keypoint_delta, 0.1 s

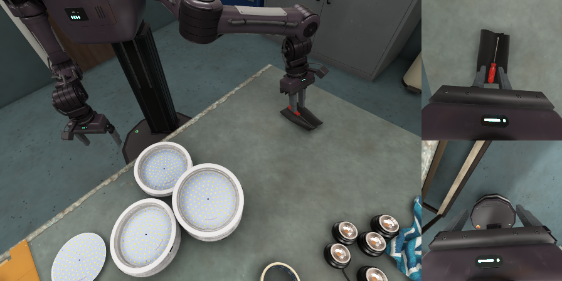R -447 628 503, 0 100 0, -100 0 5, 110. L 250 603 591, 16 96 -23, -83 0 -56, 27. Camera 1402, -7 79 61, 100 9 0

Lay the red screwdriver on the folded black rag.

R500500500500500500500500500 L499470501502499498502499498
